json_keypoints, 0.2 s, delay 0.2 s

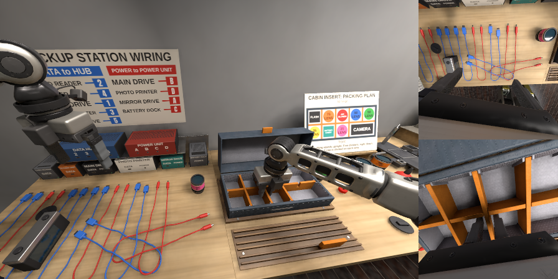R 477 -148 43, 0 0 -100, 27 -96 0, 22. L 330 351 273, 0 0 -100, 0 -100 0, 110. Base. Head 9 34. Camera 127 13 506, 82 12 -57, 15 -99 0
{"right": {"points": [477.2, -148.1, 163.4, 471.0, -127.6, 43.4, 482.5, -168.3, 43.4]}, "left": {"points": [330.2, 350.9, 392.5, 330.3, 285.8, 272.6, 330.3, 415.8, 272.5]}, "base": [0.0, 0.0, 0.000], "head": [0.149, 0.601]}

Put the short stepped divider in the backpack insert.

{"right": {"points": [473.9, -152.6, 210.4, 470.9, -131.4, 90.4, 476.7, -173.3, 90.3]}, "left": {"points": [330.2, 350.9, 392.5, 330.2, 285.8, 272.6, 330.2, 415.8, 272.5]}, "head": [0.147, 0.600]}
